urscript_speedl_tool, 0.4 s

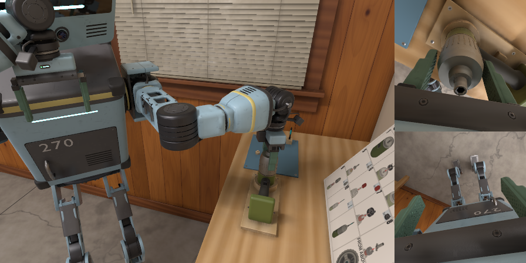R -317 245 550, 0 100 0, -92 0 -40, 110. L 225 497 706, 0 100 0, 3 0 -100, 64. Base. Camera 615, -1 48 88, 100 1 0

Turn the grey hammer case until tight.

speedl(in_tool([0.000, 0.000, 0.000, 0.00, 0.00, 0.00]), a=5) # right
rq_move(0) # right
speedl(in_tool([0.000, 0.000, 0.000, 0.00, 0.00, -0.01]), a=5) # left
rq_move(138) # left
set_base([0.000, 0.000, 0.000])
